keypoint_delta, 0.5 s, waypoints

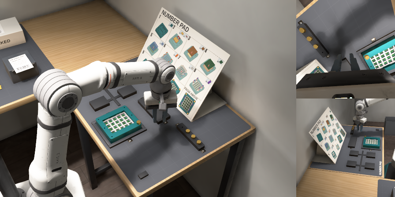R 43 913 857, -1 100 -1, -99 -1 -13, 23. Camera 985, 0 69 73, 100 0 0

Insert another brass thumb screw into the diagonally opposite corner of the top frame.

R601514485497500515506500485
